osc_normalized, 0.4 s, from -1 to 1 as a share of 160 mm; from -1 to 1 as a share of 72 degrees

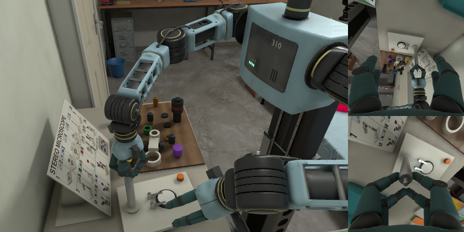R 548 30 227, 0 0 -100, -94 -35 1, 19, tips 18 -18 130, 19 17 131, -19 5 126, -19 -4 126. L 443 275 347, 6 -54 -84, 99 12 0, 112, tips 19 66 131, 19 -66 131, -19 -66 131, -19 66 131. Base. Camera 623 567 811, -29 -75 -59, -93 36 1

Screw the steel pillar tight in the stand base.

[0.100, -0.030, 0.003, 0.001, -0.004, -0.707, 0.93, 0.000, 0.000, 0.000, 0.000, 0.000, 0.000, 0.000, 0.000, 0.000, 0.000, 0.000, 0.000, 0.000, 0.000, 0.000, 0.000, 0.000, 0.000, -1.00, 0.000, 0.000, 0.000, 0.000, 0.000, 0.000, 0.000, 0.000, 0.000, 0.000, 0.000, 0.000, 0.000, 0.000, 0.000]
